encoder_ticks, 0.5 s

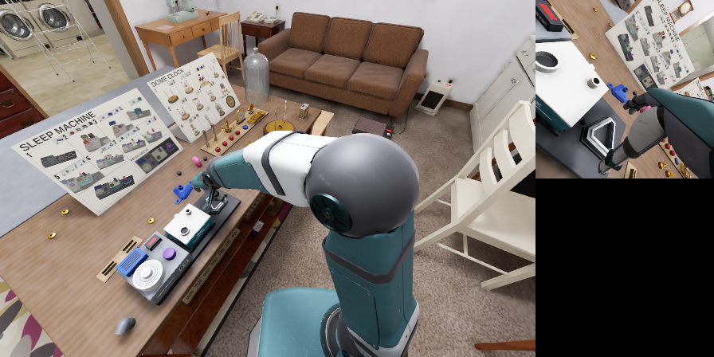R joints -50 18 114 10 -20, 406 424 82, 19 -9 -98, 40 92 -1, 96, tips 15 -10 124, 23 102 125, 6 103 126. Torso joints 485. Base. Head 7 50. Camera 17 182 653, 64 8 -76, 12 -99 0
1473,2257,3341,2157,1822,96,15,-10,124,23,102,125,6,103,126,485,0,0,2048,2125,2612

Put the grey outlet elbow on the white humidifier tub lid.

1474,2222,3381,2152,1821,80,15,4,124,24,94,125,6,95,125,485,0,0,2048,2126,2612
